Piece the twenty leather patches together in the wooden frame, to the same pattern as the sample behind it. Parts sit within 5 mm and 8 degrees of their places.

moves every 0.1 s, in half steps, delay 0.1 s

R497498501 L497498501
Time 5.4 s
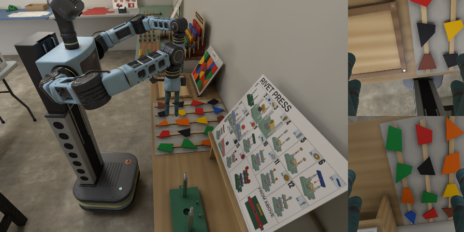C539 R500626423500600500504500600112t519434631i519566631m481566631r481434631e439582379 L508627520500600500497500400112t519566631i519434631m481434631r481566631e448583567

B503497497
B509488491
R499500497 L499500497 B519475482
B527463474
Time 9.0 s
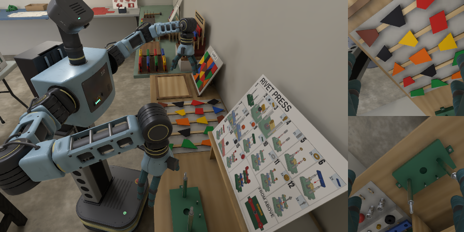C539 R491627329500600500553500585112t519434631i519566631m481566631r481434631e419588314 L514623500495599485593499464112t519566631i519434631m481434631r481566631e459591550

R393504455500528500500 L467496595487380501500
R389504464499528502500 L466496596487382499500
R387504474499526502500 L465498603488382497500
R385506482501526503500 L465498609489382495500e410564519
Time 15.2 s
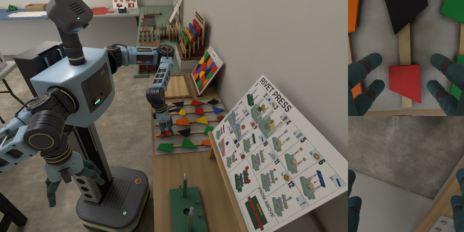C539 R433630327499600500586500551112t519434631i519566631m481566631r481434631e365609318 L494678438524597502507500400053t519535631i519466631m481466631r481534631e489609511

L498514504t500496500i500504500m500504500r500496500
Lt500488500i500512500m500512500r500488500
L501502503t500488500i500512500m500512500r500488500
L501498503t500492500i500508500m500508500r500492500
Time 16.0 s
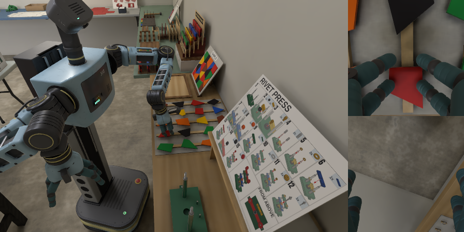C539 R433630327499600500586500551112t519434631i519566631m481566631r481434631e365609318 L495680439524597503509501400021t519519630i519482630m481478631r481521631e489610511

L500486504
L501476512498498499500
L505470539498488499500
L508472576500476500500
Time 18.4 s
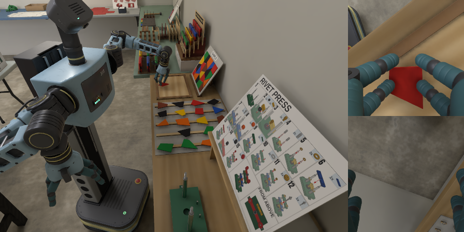C539 R433630328500600500586500551112t519434631i519566631m481566631r481434631e366609317 L477674558479597511549501587017t519518630i519484630m481478631r481521631e414604561

L470508638503432499500e500508500
Re497496501 L474514618503446499500e512506503
L482520584504464500500e514502502
L490522552504480502500e517504501
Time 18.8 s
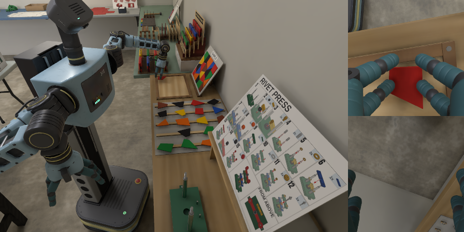C539 R433630328500600500586500551112t519434631i519566631m481566631r481434631e366610317 L471676583477597499502501600017t519518630i519484630m481478631r481521631e413605561

L496518524
hold
L499502502
hold
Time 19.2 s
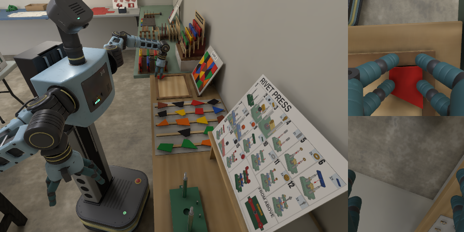C539 R433630328500600500586500551112t519434631i519566631m481566631r481434631e365609318 L470679590476597498494500600017t519518630i519484630m481478631r481521631e416605561

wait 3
L499500497
L500500496
hold
hold
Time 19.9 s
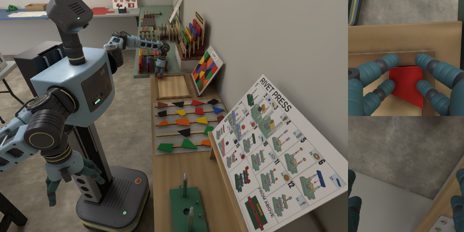C539 R433630328500600500586500551112t519434631i519566631m481566631r481434631e365609318 L470679590476597499494500600017t519518630i519484630m481478631r481521631e416605561

hold
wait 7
L502502501500498500500
L504504500
L504506500
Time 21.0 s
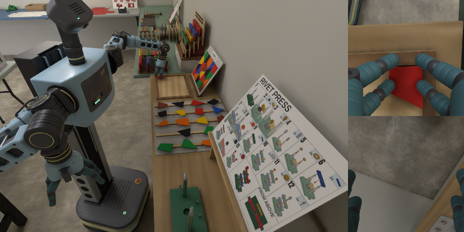C539 R433630328500600500586500551112t519434631i519566631m481566631r481434631e365609318 L470679590476597498493500600017t519518630i519484630m481478631r481521631e416605561

L503506499
L500504500
L497502501
Lt500503500i500496500m500503499r500498499
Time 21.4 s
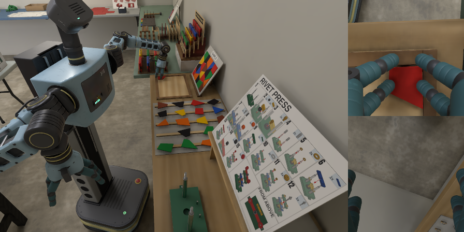C539 R433630328500600500586500551112t519434631i519566631m481566631r481434631e365609318 L471680590476597498493500600017t519518630i519484630m481478631r481521631e417605562

L498498499t500508501i500490501m500496500r500504500
Lt500511501i500486501m500492500r500508500
Lt500509501m500491500r500509500
Lm500494500r500506500
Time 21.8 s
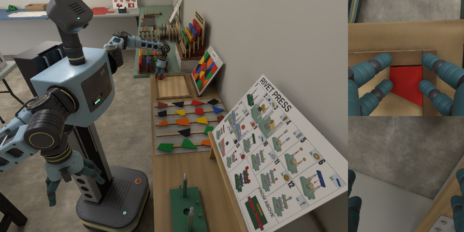C539 R433630328500600500586500551112t519434631i519566631m481566631r481434631e365609318 L471680590476597498493500600036t519527631i519474631m481474631r481526631e417605562

hold
hold
hold
L499486497
L500474491501502498500t500506500i500494500m500494500r500506500
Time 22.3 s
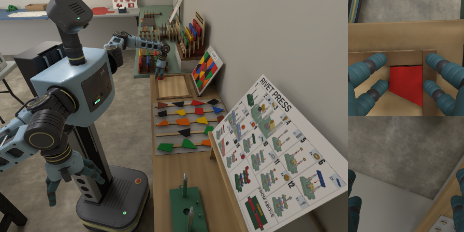C539 R433630328500600500586500551112t519434631i519566631m481566631r481434631e365609318 L471680590476597498493500600044t519530631i519470631m481470631r481530631e417605562

L504468462500512496500t500513500i500487500m500488500r500513500
L507472429500526491500
L516482391498548486500e453498492
L523492364497568481500r500503500e456504491
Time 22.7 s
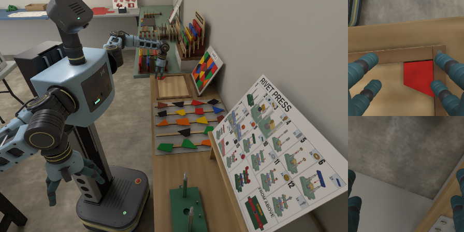C539 R433630328499600500586501551112t519434631i519566631m481566631r481434631e365609318 L472676583479598501501500600066t519542631i519459631m481460631r481541631e413604561

L527498346493584477500e460506491
L530502338490596474500m500499500e468504493
L527502335484602473500e476504494
L525502334480604476500e492504499
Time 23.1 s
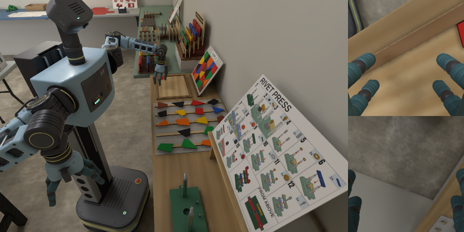C539 R433630328499600500586501551112t519434631i519566631m481566631r481434631e365609318 L477675559493600505546499589069t519543631i519458631m481458631r481542631e406605560

L523498329475604478500e513508501
L521498325473604482500e530506507
L518496322472600485500e555508509
L513496322472594490500e573506513
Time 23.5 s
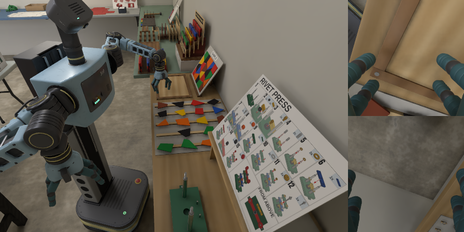C539 R433630328500600500586500551112t519434631i519566631m481566631r481434631e365609318 L481675531504600493587500549069t519543631i519457631m481458631r481542631e407606560

L509500338475578493500e587502510
L505502360479560497500e592502506
L503508399486540498500
L501512435
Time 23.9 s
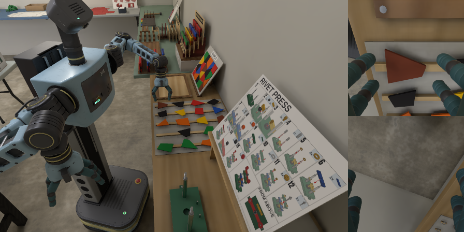C539 R433630328499600500586500551112t519434631i519566631m481566631r481434631e365609318 L483675505501598479600500508069t519543631i519457631m481458631r481542631e420606562

L499512467494510499500
hold
hold
hold
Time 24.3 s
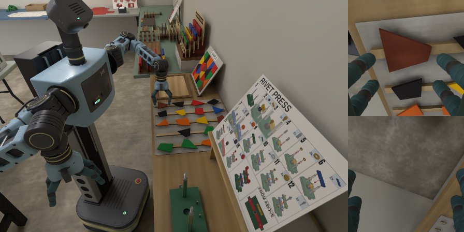C539 R433630328500600500586500551112t519434631i519566631m481566631r481434631e365609318 L483677499500597476600500501069t519543631i519457631m481458631r481542631e427606562

hold
hold
hold
L499500502
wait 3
L501500494t500499500i500503500m500503500r500497500
L502504486t500497500i500506500m500506500r500494500
L502508481t500499500i500503500m500502500r500498500
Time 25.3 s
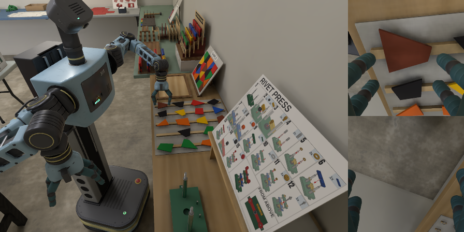C539 R433630328499600500586500551112t519434631i519566631m481566631r481434631e365609318 L483677499500597476600500501069t519543631i519458631m481458631r481542631e427606562

L501512483t500496500i500506500m500505500r500495500
L500514489t500498500i500499500m500499500r500501500
L500514496t500495500i500506500m500506500r500494500
L499510502t500488500i500512500m500512500r500488500
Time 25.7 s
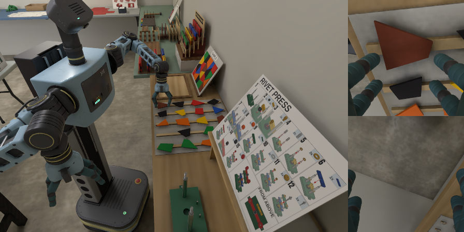C539 R433630328499600500586500551112t519434631i519566631m481566631r481434631e365609318 L483679496500597476600500501060t519539631i519463631m481462631r481538631e431606561

Lt500488500m500512500r500488500
L498502504t500495500i500503500m500503500r500497500
L498500504t500496499i500506499m500506499r500494499
hold
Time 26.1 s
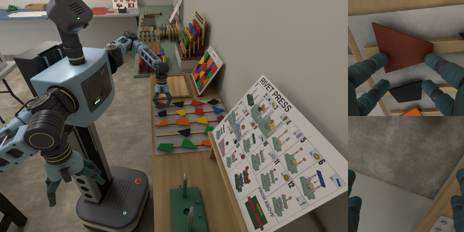C539 R433630328500600500586500551112t519434631i519566631m481566631r481434631e365609318 L483680496500597476600500501041t519529631i519471631m481472631r481528631e431606561

L498500504t500496499i500507499m500506499r500494499
hold
L498496504
L498488504
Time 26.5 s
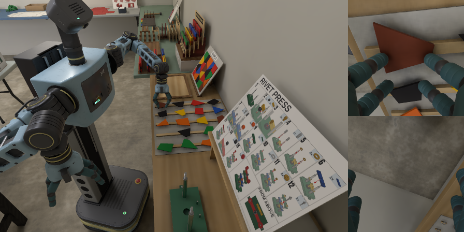C539 R433630328499600500586500551112t519434631i519566631m481566631r481434631e365609318 L483680497500597476600500501040t518528631i519472631m481477630r481523630e431606561

L500478509501502498500
L508472532501512498500
L514472561500528500500
L522478597500552500500
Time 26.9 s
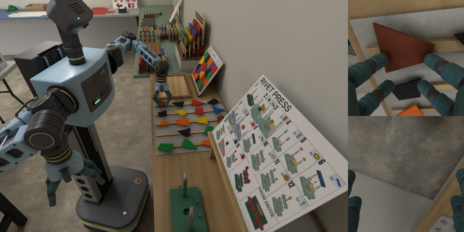C539 R433630328499600500586500551112t519434631i519566631m481566631r481434631e365609318 L484677498500597476600499500040t519528631i519472631m481478630r481522630e429606562

L526486623500574500500e483504499
L526494638502594501500e496504500
L526498643502606501500e513504499
L528500644502610501500
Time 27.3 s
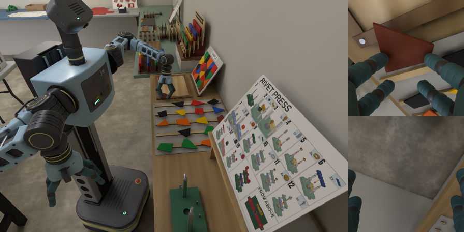C539 R433630328500600500586500551112t519434631i519566631m481566631r481434631e365609318 L487675516492597477594499465040t519528631i519472631m481478630r481522630e425606562

L530500645502612501500
L533500648503610499500
L533504648503604499500
L531508636503588499500
